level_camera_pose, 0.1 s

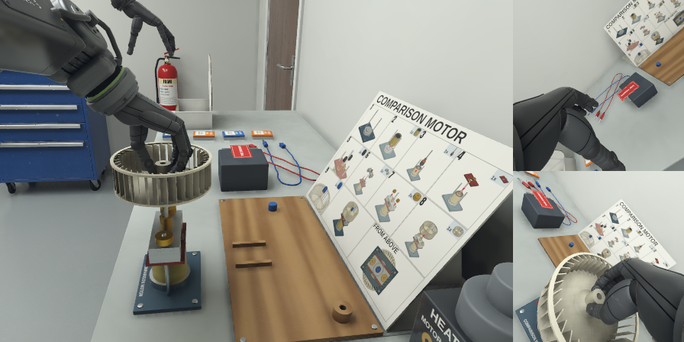R -129 209 480, 2 100 2, 88 -2 48, 14, tips 12 27 104, 18 55 106, 4 53 105, -11 48 102, -23 50 91. L -262 97 953, 0 100 0, -99 0 -16, 81, tips 13 10 103, 18 -89 104, 3 -90 105, -11 -90 102, -24 -88 86. Base. Camera 1266, 1 40 92, 100 -4 0
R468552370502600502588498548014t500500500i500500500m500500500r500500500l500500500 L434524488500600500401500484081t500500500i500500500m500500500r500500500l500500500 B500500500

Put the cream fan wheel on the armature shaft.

R467554370503600504588496548000t502517494i499488497m500494498
